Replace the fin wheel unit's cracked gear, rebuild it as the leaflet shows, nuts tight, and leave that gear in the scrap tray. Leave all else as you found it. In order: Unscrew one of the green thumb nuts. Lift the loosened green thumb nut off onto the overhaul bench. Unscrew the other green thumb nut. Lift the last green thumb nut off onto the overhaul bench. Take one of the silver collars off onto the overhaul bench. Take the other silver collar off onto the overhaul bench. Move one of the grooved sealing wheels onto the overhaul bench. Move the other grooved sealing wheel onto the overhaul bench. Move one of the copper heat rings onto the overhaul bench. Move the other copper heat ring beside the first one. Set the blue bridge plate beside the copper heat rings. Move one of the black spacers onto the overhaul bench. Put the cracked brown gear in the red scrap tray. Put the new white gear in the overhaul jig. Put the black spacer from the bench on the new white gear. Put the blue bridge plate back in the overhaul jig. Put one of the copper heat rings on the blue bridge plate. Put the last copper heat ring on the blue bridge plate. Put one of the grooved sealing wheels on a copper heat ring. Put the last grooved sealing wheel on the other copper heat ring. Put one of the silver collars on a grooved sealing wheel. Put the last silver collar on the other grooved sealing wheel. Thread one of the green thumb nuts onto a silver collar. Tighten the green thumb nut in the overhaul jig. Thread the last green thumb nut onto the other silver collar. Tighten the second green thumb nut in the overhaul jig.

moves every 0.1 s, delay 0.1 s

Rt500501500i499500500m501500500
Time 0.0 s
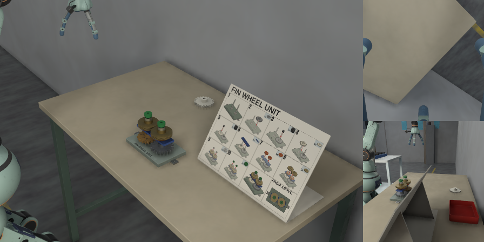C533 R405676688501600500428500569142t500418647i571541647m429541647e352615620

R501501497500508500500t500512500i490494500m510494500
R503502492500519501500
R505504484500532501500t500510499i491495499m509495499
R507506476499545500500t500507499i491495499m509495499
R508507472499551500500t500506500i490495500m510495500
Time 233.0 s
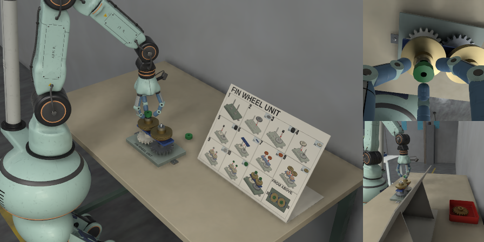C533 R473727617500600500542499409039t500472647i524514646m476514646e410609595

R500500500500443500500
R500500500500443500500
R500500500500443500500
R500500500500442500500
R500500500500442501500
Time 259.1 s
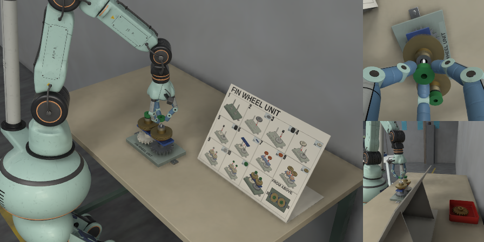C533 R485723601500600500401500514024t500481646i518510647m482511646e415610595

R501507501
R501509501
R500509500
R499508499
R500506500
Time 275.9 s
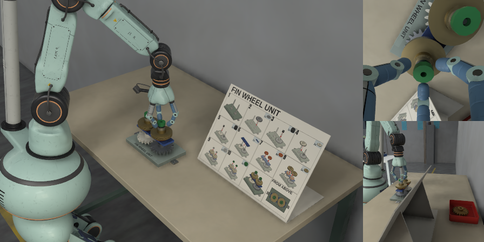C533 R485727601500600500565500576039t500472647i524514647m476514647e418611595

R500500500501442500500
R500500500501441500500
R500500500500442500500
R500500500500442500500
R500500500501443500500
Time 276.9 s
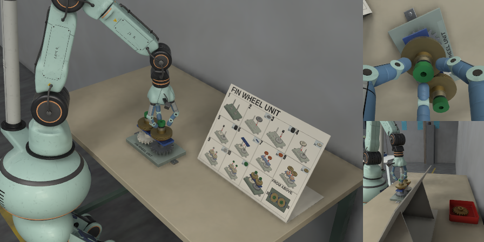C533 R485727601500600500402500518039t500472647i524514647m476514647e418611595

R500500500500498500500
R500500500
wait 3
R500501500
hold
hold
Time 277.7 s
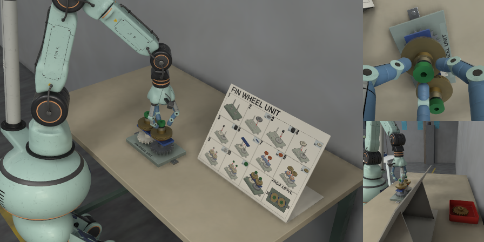C533 R485727601500600500401500513039t500472647i524514647m476514647e418611595

hold
Rt500506500i495497500m505497500
hold
Rt500506500m505497500
Rt500506500i495497500m505497500
Rt500506500i495497500m505497500
Rt500502499i499499499m502499499
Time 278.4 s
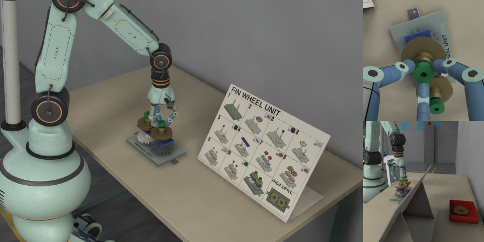C533 R485727601500600500401500513027t500479647i519511647m481511647e418611595

Rt500505497i494496496m507496496
R500501500501502500500t500510495i488493493m512493493
R500500500500510500500t500512494i486491492m515492492
R500500500500521500500i486492493m514492493
R500500500500537500500t500511495
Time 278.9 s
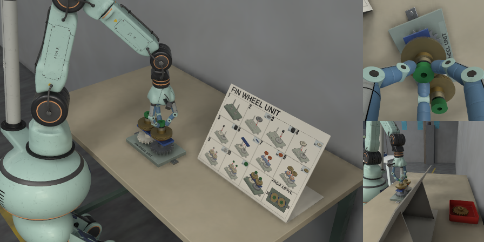C533 R486728601500600500404500529024t500480646i518510646m484511646e419611595

R500499500500551500500m512491493
R500500500499557500500
R500500500499559501500
R500499500500558501500
R500500500500559500500
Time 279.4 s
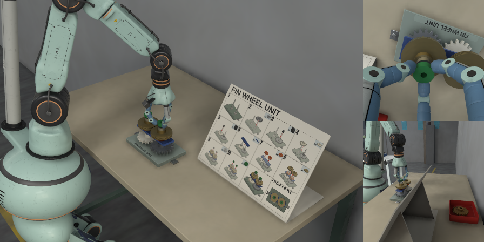C533 R486728601500600500465500594024t500480646i518510646m483510646e419611595

R499500500499559500500
R500499500499559500500
R500500500500559500500
R500500500500559500500
R500500500500559500500i486494494m512491494
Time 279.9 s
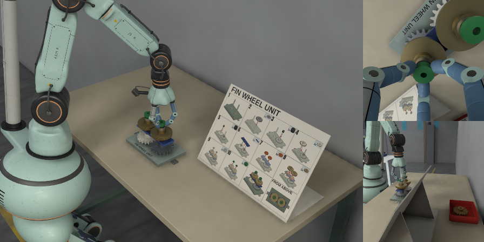C533 R485728601500600500568500574024t500480646i518510646m483510646e419611595

R500500501500558500500
R500500500500558500500
R500500500499558501500
R500500500499559501500
R500500500500560500500
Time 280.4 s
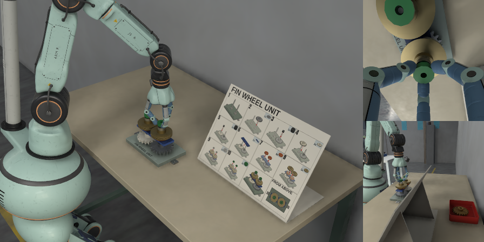C533 R485728601499600500597500474024t500480646i517510646m483510646e419611595

R500500500500559499500
R500500500499558500500
R500500500500558501500
R500500500500559500500
R500500500499558500500
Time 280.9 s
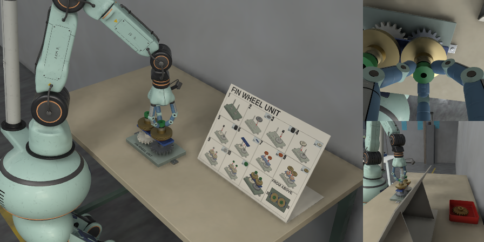C533 R485728601500600500521500402024t500480646i517510646m483510646e419611595

R500500500499558500500
R500500500500559500500
R500500500500559500500
R500500500500560500500
R500500500499554500500
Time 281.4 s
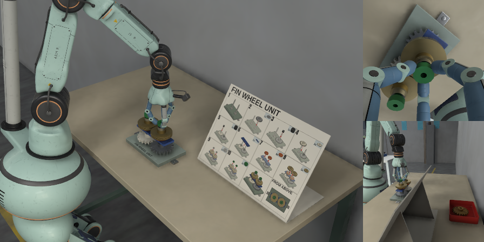C533 R485728601500600500422500437024t500480646i517510646m483510646e419611595

R500500500499534500500
R500500500500512500500
hold
hold
R500500500500499500500t500506498i493496497m507495497
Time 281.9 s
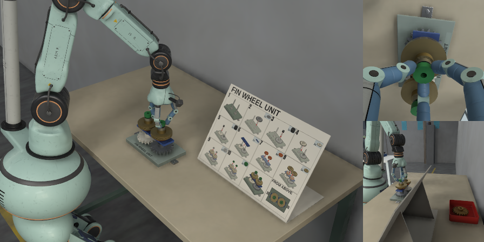C533 R485728601500600500404500474024t500480646i517510646m483510646e419611595

R500500500500495500500t500501500i499500500m501500500
R500500500500484500500t500498500i502501500m498501500
R500500500500472500500t500496500i504502500m497502500
R500500500500458500500t500494500i506502500m495503500
R500500500500448500500t500494500i506502500m495504500
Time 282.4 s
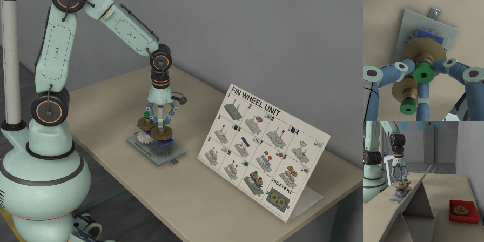C533 R485728601500600500416500445030t500477647i520512646m480511647e419611595

R500500500501444500500t500497500i503501500m497502500
R500500500501442500500
R500500500500443500500
R500500500500442500500
R500500500501442500500
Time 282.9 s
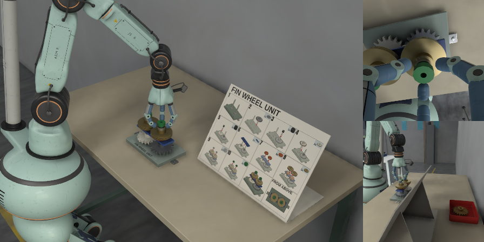C533 R485728601500600500506500400039t500473647i524514647m476514647e419611595

R500500500501442500500
R500500500500442500500
R500500500500442500500
R500500500501442500500
R500500500501442500500
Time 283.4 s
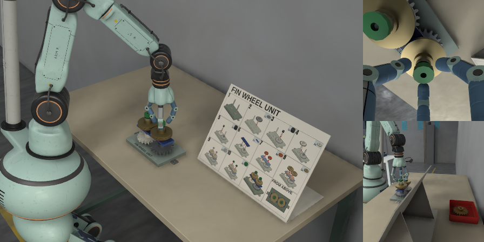C533 R485728601500600500591500459039t500473647i524514647m476514647e419611595

R500500500500443500500
R500500500500442500500
R500500500500442500500
R500500500501443500500
R500500500501443500500
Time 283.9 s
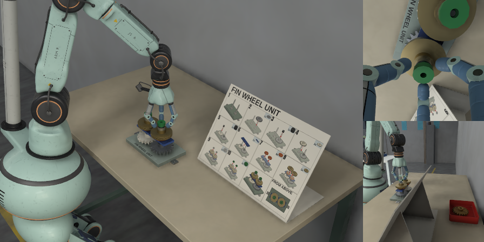C533 R485728601500600500580500561039t500473647i524514647m476514647e419611595

R500500500500442500500
R500500500500442500500
R500500500500442500500
R500500500501442500500
R500500500501442500500
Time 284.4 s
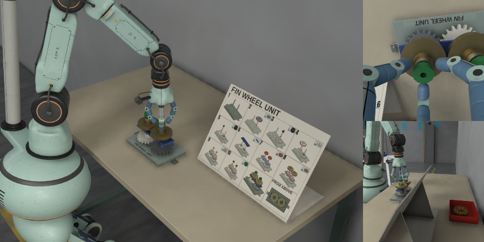C533 R485728601500600500484500599039t500473647i524514647m476514647e419611595

R500500500500442499500
R500500500500442499500
R500500500500442500500
R500500500501446500500
R500500500501466500500
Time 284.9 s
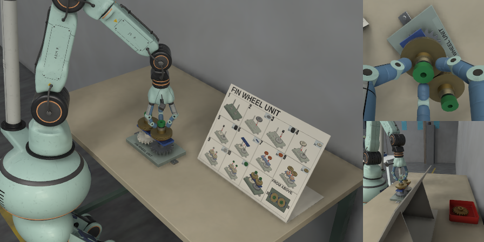C533 R485728601500600500406500533039t500473647i524514647m476514647e419611595

R500500500500488500500
R500500500
hold
R500500500500500500500t500505500i496498500m505497500
hold
Rt500506500i496498500m505497500
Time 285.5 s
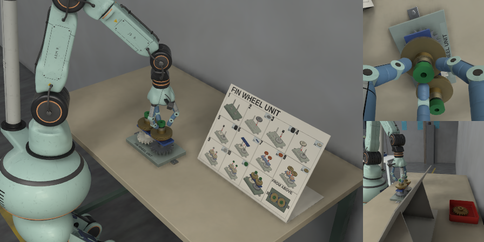C533 R485728601500600500401500513037t500474647i523513647m477513647e419611595

Rt500505500i496498500m505497500
Rt500505500i496498500m505497500
Rt500500499i496498500m501499500
Rt500504498i497498498m505497497
Rt500508497i492495496m510494495
R500500500500502500500t500513495i487493493m515492492
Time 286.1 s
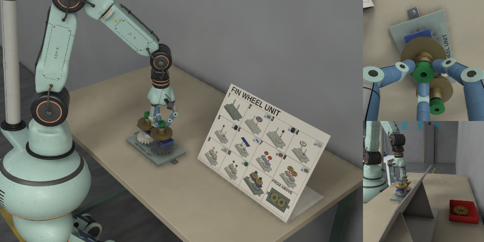C533 R485728601500600500401500513026t500479647i519511647m482510647e419611595

R500500500500510500500i487492493
R500500499500521500500
R500500499500537500500m513491493
R500500500499551500500i487493494
R500500500499557500500m513490493
